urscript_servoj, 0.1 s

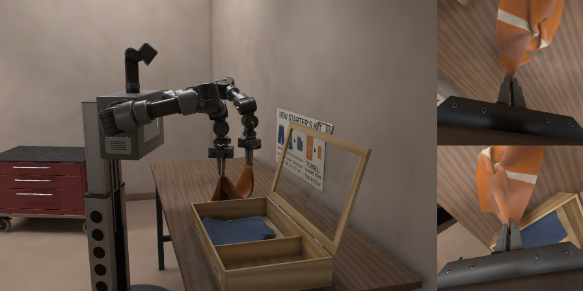R joints 105 -1 -108 101 -69 11 -79, 456 2 208, 1 0 -100, 100 1 1, 5. L joints 106 27 -117 94 -70 12 40, 560 233 203, 0 0 -100, -90 45 0, 4. Torso joints 794. Base. Camera 747 -1707 717, -17 96 -22, 98 17 -1
servoj([1.8335, -0.0182, -1.8895, 1.7649, -1.2036, 0.1879, -1.3769]) # right
rq_move(243) # right
servoj([1.8419, 0.4668, -2.0377, 1.6392, -1.2136, 0.2138, 0.6932]) # left
rq_move(245) # left
set_torso([0.794])
set_base([0.000, 0.000, 0.0000])

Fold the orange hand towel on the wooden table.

servoj([1.9059, 0.0174, -1.8441, 1.8108, -1.2335, 0.2660, -1.3999]) # right
rq_move(248) # right
servoj([1.9280, 0.5272, -2.0380, 1.7143, -1.2488, 0.2655, 0.7849]) # left
rq_move(249) # left
